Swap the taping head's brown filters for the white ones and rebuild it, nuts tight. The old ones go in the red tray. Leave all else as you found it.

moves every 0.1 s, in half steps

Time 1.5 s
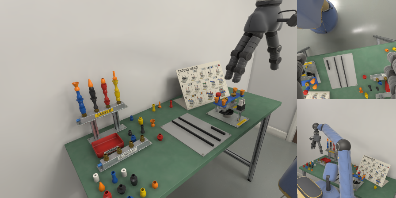C526 R580548383500600500408500461152t500408677i515590678m485590678e692500423

R501498499
hold
R503498500500504500500
R503498500499510499500
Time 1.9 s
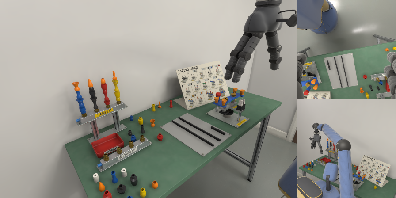C526 R580548383501600500407500462152t500408677i515590678m485590678e692500423

R503498503496518499500
R502500507496524499500
R502500510496532499500
R501500511494538497500
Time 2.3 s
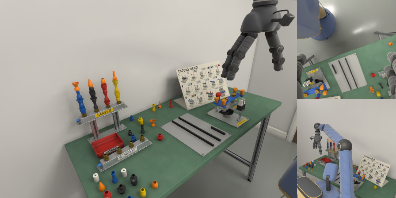C526 R580548385502600496402501483152t500408677i515590678m485590678e693499425

R501498514491544498500
R501500520490552496500
R500500524491558495500
R497502527491562495500
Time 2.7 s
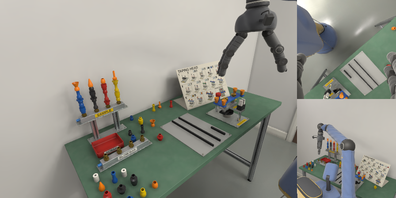C526 R579548390503599489403505522152t500408677i515590678m485590678e696499430

R496502531490568493500
R496506537490574493500
R494508546490578491500
R495508550490582491500
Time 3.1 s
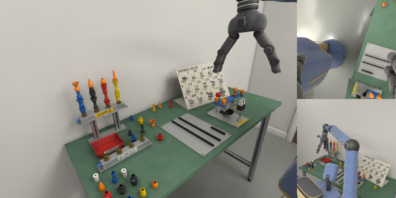C526 R578550399501598480430515570152t500408677i515590678m485590678e701498437

R494512557491584489500
R496516564491588489500
R496520570491592486500
R501522576491594486500
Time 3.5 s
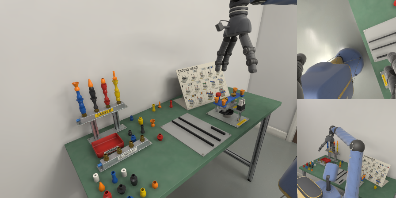C526 R577554413495596473490526596152t500408677i515590678m485590678e708497445

R502526583492594485500
R508528589492594485500e539498538
R513532593494596483500e537500539
R520536597495596482500e538500535
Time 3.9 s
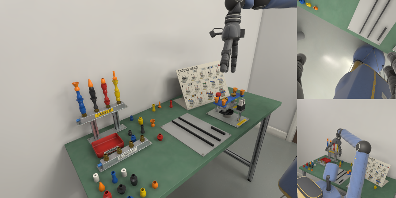C526 R579561433488595473558529576152t500408677i515590678m485590678e716497454

R524540598498594482500e535502530
R531542599498592482500
R537542599498592482500
R544544597501590482500
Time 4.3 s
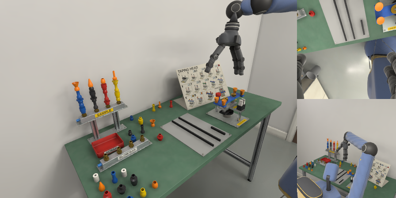C526 R586570455485596478596520519152t500408677i515590678m485590678e724498463

R550544594501586482500e529502524
R554542590502582483500e527506527
R559542586502578483500e524506524
R562542578503574481500e522504517
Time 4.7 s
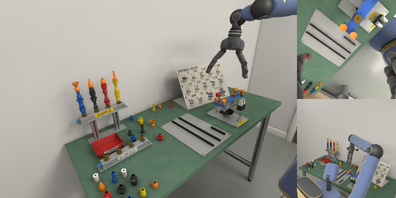C526 R598580475486598486591508460152t500408677i515590678m485590678e731500471

R563538571505568483500e518504516
R561534564506562484500e516504515
R561532558506558484500e515504511
R559528551505552486500e513504509
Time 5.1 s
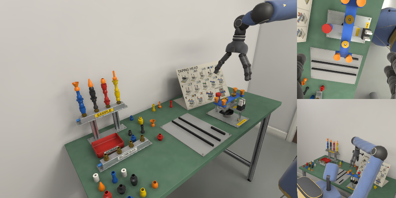C526 R610587488491599493568501427152t500408677i515590678m485590678e737502476

R554524541506546487500e510504509
R547520535505540488500
R540516528504534490500
R534514523505526491500
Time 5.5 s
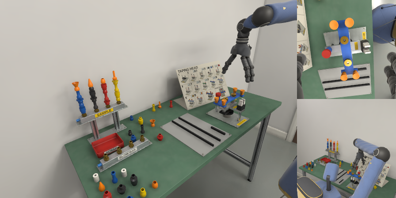C526 R622592497497600498540499408152t500408677i515590678m485590678e740503479

R526510516505520494500
R517504508504514496500e499502504
R509502502
hold
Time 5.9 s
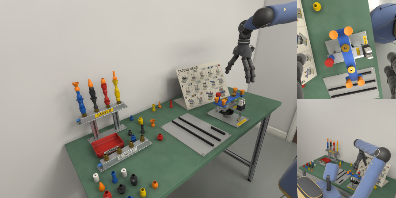C526 R626594500499600500532500405152t500408677i515590678m485590678e741503480

hold
hold
hold
hold
R498496496
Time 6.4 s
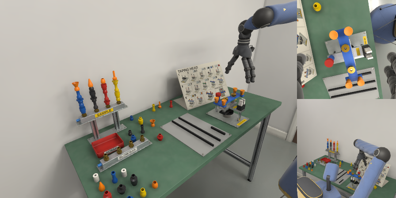C526 R626594500500600500532500405152t500408677i515590678m485590678e741503479

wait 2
R498498496
hold
Rt500501500i500499500m500499500
R498512496t500509500i500491500m500491500
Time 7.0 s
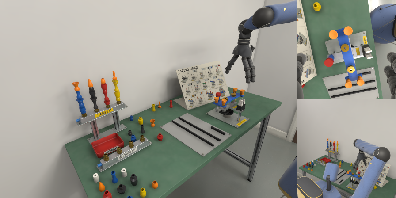C526 R626593499500600500532500405152t500408677i515590678m485590678e741503479

R498532496t500512500i500488500m500488500
R499544499499502499500t500511500i500489500m500489500
R499542499t500509499i500490499m500490499
R498530496t500507500i500489500m500489500
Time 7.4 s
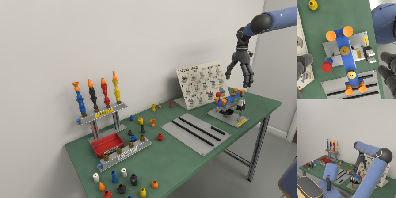C526 R626603499500600499531499405129t500423677i515574678m485574678e740506485

Rt500506500i500489500m500489500
Rt500506500i500488500m500489500
R500498497t500507500i500489500m500489500
Rt500507500i500489500m500489500
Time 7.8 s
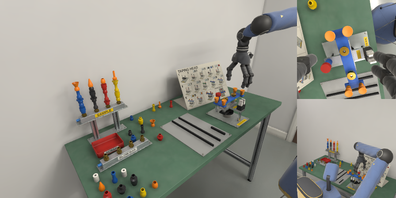C526 R626603499500600499531499405110t500430677i515562678m485563678e741507486

Rt500508500i500489500m500489500
Rt500508500i500488500m500488500
Rt500509500i500488500m500488500
Rt500509500i500488500m500488500
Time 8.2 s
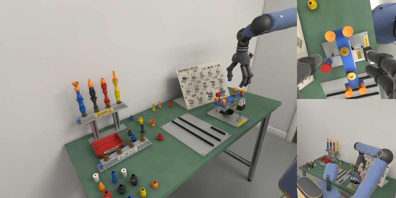C526 R626604499500600499531499405084t500441677i515547678m485547678e741507487

Rt500509500i500488500m500488500
Rt500509500i500488500m500488500
Rt500510500i500488500m500488500e497494503
Rt500511500i500494500m500494500
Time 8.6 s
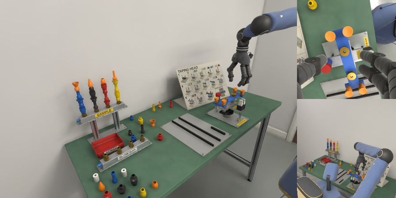C526 R626603499500600499531499405059t500452677i515533678m485534678e740506487

Rt500512500i500494500m500494500e498490509
Rt500512500e498492514
Ri500499500m500499500e499490516
R499502499t500506498i500494498m500494498e496490516
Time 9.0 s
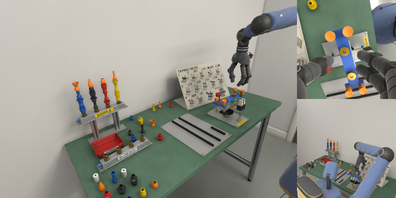C526 R626604499500600499531499405043t500464677i515530678m485530678e740504488

Rt500503500i500499500m500499500e496488516
R498498496t500506499i500496499m500495499e495488517
Rt500514497i500491498m500491498e497486519
Rt500502500i500502500m500502500e495484520
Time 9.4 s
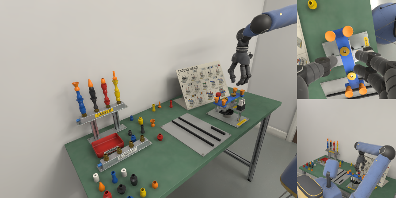C526 R626604499500600499531499405027t500474675i515523677m485523677e740501491

Ri500504501m500504501e495484520
Re495484523
Re495482523
Re493480523
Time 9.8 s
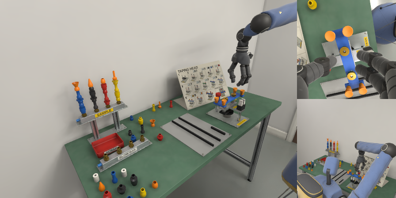C526 R626604499500600499531499405037t500470676i515529678m485529678e739497495

Re493478523
R499498499e491478524
Re491478524
Re491478524
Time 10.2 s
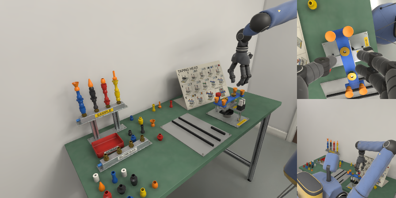C526 R626604499500600499531499405037t500469676i515529678m485529678e737491499

Re491476524
Re490476526
Re488476525
Re488478525
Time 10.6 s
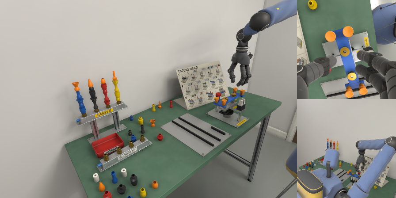C526 R626604499500600499531499405037t500469676i515529678m485529678e735486504

Re488478525
Re487478523
Re487478523
Re485478522
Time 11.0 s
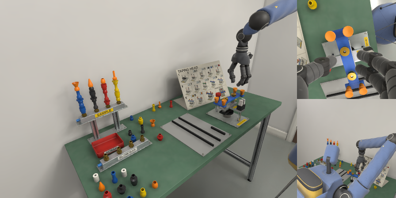C526 R626604499500600499531499405037t500469676i515529678m485529678e732480508

Re485478522
Re485478522
Re485480522
Re485480522
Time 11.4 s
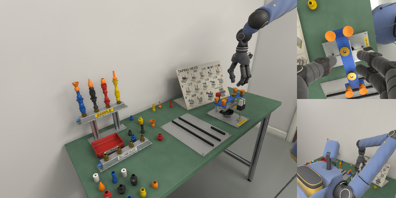C526 R626604499500600499531499405037t500469676i515529678m485529678e729475512

Re485480522
Re484480521
Re485480519
Re484480518
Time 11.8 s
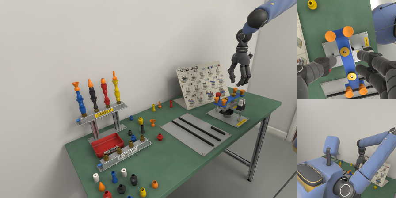C526 R626604499500600499531499405037t500469676i515529678m485529678e726470516

Re484480518
Re482482519
Re484484521
Re482484519
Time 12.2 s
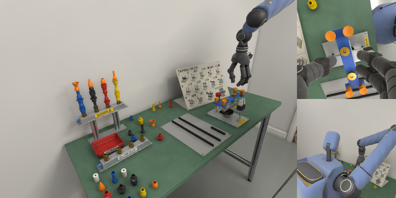C526 R626604499500600499531499405037t500469676i515529678m485529678e722465520

Re482482519
Re481482518
Re481482518
Re481484518
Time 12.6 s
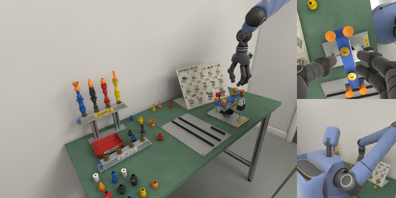C526 R626604499500600499531499405037t500469676i515529678m485529678e718461523

Re482484516
Re484488515
Re487490515
R500496497e488492513
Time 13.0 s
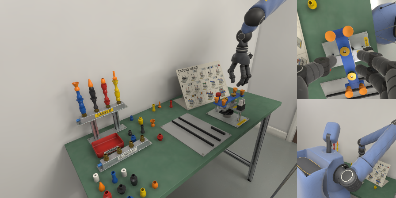C526 R626604499500600499531499405037t500469676i515529678m485529678e715457526

Re489492512
Re489494512
Re489494509
Re490494508
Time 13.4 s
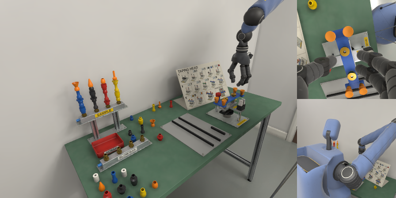C526 R626604499500600499531499405037t500469676i515529678m485529678e712455528

Re492496509
hold
Re493498507
R500496497
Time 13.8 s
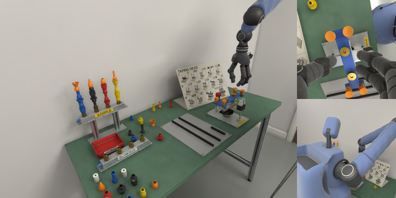C526 R626604499500600499531499405037t500469676i515529678m485529678e711454529

Re496496504
R498498496501500499500
hold
hold
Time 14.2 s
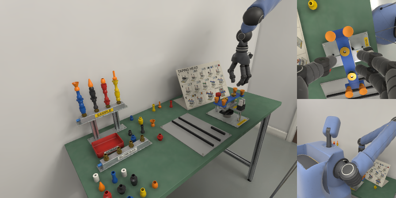C526 R626604499501600500531500405037t500469676i515529678m485529678e709452529

hold
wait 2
R500498497
R501498499
B500501500
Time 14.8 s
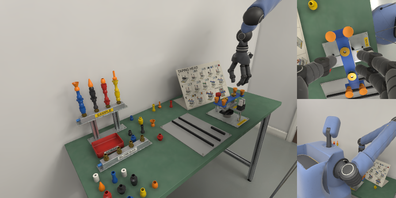C526 R626604499501600500531500405037t500469676i515529678m485529678e710452529

R500496500
R500496500 B499502500
R503498500 B499502500
R504498498 B499503500
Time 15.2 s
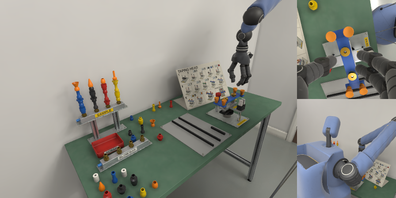C526 R626604499501600500531500405037t500469676i515529678m485529678e710452529

R503498500 B499503500
R503498503 B499503500
R506498503 B499504500
R506498503 B499504500
